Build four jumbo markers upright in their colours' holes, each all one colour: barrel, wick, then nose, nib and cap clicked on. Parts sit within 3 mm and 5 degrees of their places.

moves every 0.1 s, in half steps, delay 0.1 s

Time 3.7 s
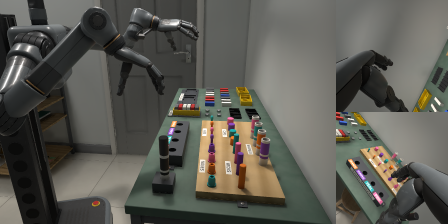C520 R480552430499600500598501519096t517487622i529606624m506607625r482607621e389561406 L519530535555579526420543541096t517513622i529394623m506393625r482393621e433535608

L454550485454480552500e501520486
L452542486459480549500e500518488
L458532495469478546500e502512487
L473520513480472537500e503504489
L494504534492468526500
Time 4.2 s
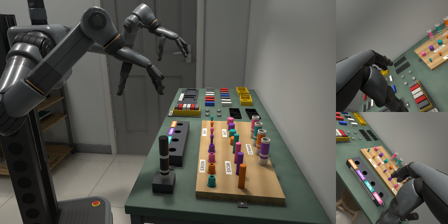C520 R479552430499600500598501519096t517487622i529606624m506607625r482607621e389561406 L505543531510599497401510511096t517513622i529394623m506393625r482393621e434540605

L508492546501468513500
L514488548504470507500
L513486541506476503500
L508488530505484501500
L505494516503490501500
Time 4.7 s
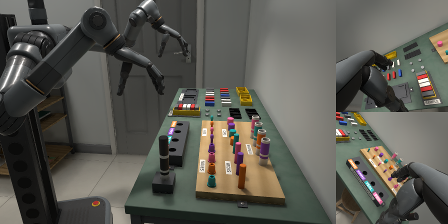C520 R480552430499600500598501519096t517487622i529606624m506607625r482607621e389560406 L507540543500600499402500483096t517513622i529394623m506393625r482393621e435537604

L501498506502496499500
hold
L500500500
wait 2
B500500496
B500500489
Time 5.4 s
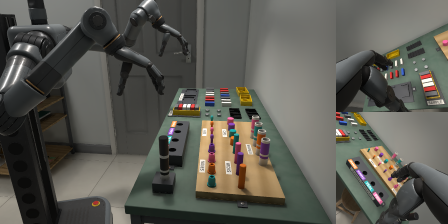C520 R480552430499600500598501519096t517487622i529606624m506607625r482607621e389560406 L507540544500600500402500481096t517513622i529394623m506393625r482393621e435537604

B500500479
B500500470
R498500497 L500500496 B500500463
B500500457
L499498498 B500500450
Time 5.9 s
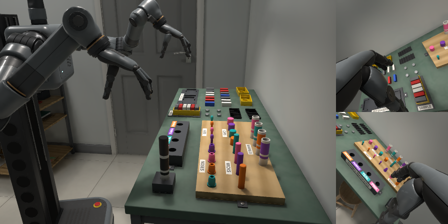C520 R470552418499600500600501509096t517487622i529606623m506607625r482607621e379560404 L509540528500600500400500491096t517513622i529394623m506393625r482393621e442537597

R497500499 B500500444
L499500498 B500500438
B500500433
B500500429
B500500425
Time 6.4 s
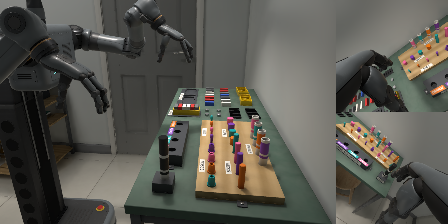C520 R443552395499600500599501486096t517487622i529606623m506607625r482607621e353561402 L507540493500600500401500514096t517513622i529394623m506393625r482393621e457537576

B500500422
B500500420
L497498499 B500500418
B500500417
B500500417
